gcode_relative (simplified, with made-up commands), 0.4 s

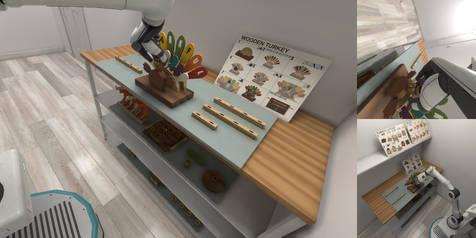R 740 64 1036, 58 8 -81, -21 98 -6, 41, tips 22 24 176, 21 109 178, 9 62 105, -14 58 93, -30 55 85. Base. Camera 376 -487 1297, 54 54 -65, 78 -62 12

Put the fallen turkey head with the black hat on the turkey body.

G91 G1 X-25.3 Y-6.8 Z32.8 A0.7 B-0.1 C-0.5 S40.6
